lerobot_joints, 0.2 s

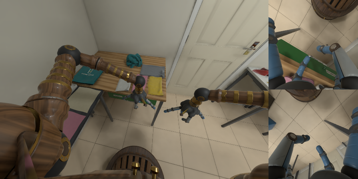R joints 63 100 -120 128 79 -60 64, 503 -322 780, -1 0 -100, 100 0 -1, 40, tips 0 -30 179, 146 0 157, 0 30 178, -146 0 157. L joints 30 95 -115 117 82 -66 78, 545 59 779, 0 0 -100, -98 17 0, 40, tips 0 30 179, 146 0 157, 0 -30 178, -146 0 158. Torso joints 242. Base. Head 11 49. Camera 113 13 1483, 64 12 -76, 18 -98 0
{"right_j1.pos": 63.4, "right_j2.pos": 100.3, "right_j3.pos": -120.4, "right_j4.pos": 127.6, "right_j5.pos": 79.3, "right_j6.pos": -59.8, "right_j7.pos": 64.3, "right_grip.pos": 21, "right_thumb_x.pos": 0.0, "right_thumb_y.pos": -30.0, "right_thumb_z.pos": 178.7, "right_index_x.pos": 146.1, "right_index_y.pos": 0.0, "right_index_z.pos": 157.2, "right_middle_x.pos": -0.3, "right_middle_y.pos": 30.1, "right_middle_z.pos": 178.4, "right_ring_x.pos": -146.1, "right_ring_y.pos": 0.0, "right_ring_z.pos": 157.3, "left_j1.pos": 30.1, "left_j2.pos": 94.6, "left_j3.pos": -114.9, "left_j4.pos": 117.3, "left_j5.pos": 82.2, "left_j6.pos": -65.7, "left_j7.pos": 78.0, "left_grip.pos": 21, "left_thumb_x.pos": 0.0, "left_thumb_y.pos": 30.0, "left_thumb_z.pos": 178.8, "left_index_x.pos": 145.8, "left_index_y.pos": -0.1, "left_index_z.pos": 157.5, "left_middle_x.pos": 0.1, "left_middle_y.pos": -30.0, "left_middle_z.pos": 178.5, "left_ring_x.pos": -145.7, "left_ring_y.pos": 0.0, "left_ring_z.pos": 157.6, "t1.pos": 242.1, "forward.pos": 0.0, "left.pos": 0.0, "turn_left.pos": 0.0, "pan.pos": 10.6, "tilt.pos": 49.0}

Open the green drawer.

{"right_j1.pos": 63.4, "right_j2.pos": 100.3, "right_j3.pos": -120.4, "right_j4.pos": 127.6, "right_j5.pos": 79.2, "right_j6.pos": -59.8, "right_j7.pos": 64.4, "right_grip.pos": 21, "right_thumb_x.pos": 0.0, "right_thumb_y.pos": -29.9, "right_thumb_z.pos": 178.6, "right_index_x.pos": 145.6, "right_index_y.pos": 0.0, "right_index_z.pos": 158.0, "right_middle_x.pos": -0.7, "right_middle_y.pos": 30.8, "right_middle_z.pos": 178.7, "right_ring_x.pos": -147.1, "right_ring_y.pos": 0.0, "right_ring_z.pos": 157.1, "left_j1.pos": 31.3, "left_j2.pos": 94.6, "left_j3.pos": -115.7, "left_j4.pos": 119.6, "left_j5.pos": 77.9, "left_j6.pos": -64.6, "left_j7.pos": 80.8, "left_grip.pos": 18, "left_thumb_x.pos": 0.0, "left_thumb_y.pos": 27.5, "left_thumb_z.pos": 178.3, "left_index_x.pos": 145.6, "left_index_y.pos": -0.1, "left_index_z.pos": 157.6, "left_middle_x.pos": 0.1, "left_middle_y.pos": -27.5, "left_middle_z.pos": 178.0, "left_ring_x.pos": -146.0, "left_ring_y.pos": 0.0, "left_ring_z.pos": 157.3, "t1.pos": 242.1, "forward.pos": -0.1, "left.pos": 0.0, "turn_left.pos": 0.0, "pan.pos": 10.6, "tilt.pos": 49.0}
